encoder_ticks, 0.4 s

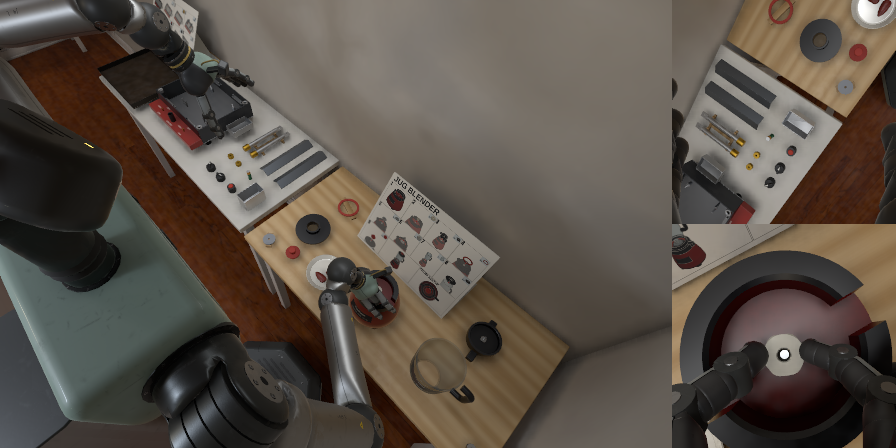R joints 18 26 -61 102 33 -86 145, 510 -142 135, 45 -23 -87, -46 -89 0, 19, tips 0 -19 144, 23 77 145, 0 17 145, -23 78 145. L joints 9 113 20 132 -70 24 170, 437 340 583, 40 -16 -90, -85 -43 -30, 126, tips 0 76 145, 23 -74 147, 0 -74 147, -23 -74 147. Torso joints 925. Base. Camera 146 -339 1131, 37 39 -84, 72 -69 0
2253,2340,1350,3206,2428,1069,3696,19,0,-19,144,23,77,145,0,17,145,-23,78,145,2154,3329,2277,3555,1253,2323,3985,126,0,76,145,23,-74,147,0,-74,147,-23,-74,147,925,0,0,2048

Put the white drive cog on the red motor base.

2254,2340,1348,3208,2429,1066,3696,6,0,-20,144,23,78,145,0,17,146,-23,78,145,2154,3329,2277,3554,1253,2323,3984,126,0,76,145,23,-74,147,0,-74,147,-23,-74,147,925,0,0,2048
